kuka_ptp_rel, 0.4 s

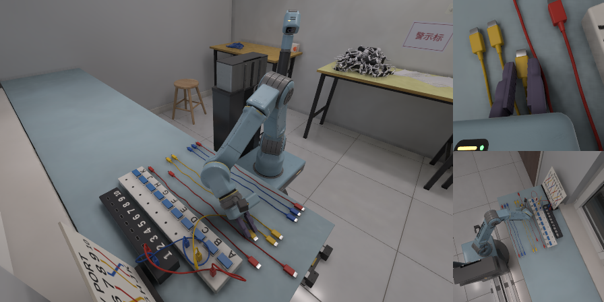R joints 64 27 -20 104 54 73 39, 300 -497 17, 79 -11 -61, -13 -99 0, 15. Torso joints 176. Base. Camera 478 -782 555, -55 58 -60, 72 70 2

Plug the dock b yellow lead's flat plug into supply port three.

PTP_REL {A1 -0.94, A2 -2.36, A3 -1.14, A4 -5.57, A5 -8.73, A6 2.33, A7 3.22}
GRIP(0.0)
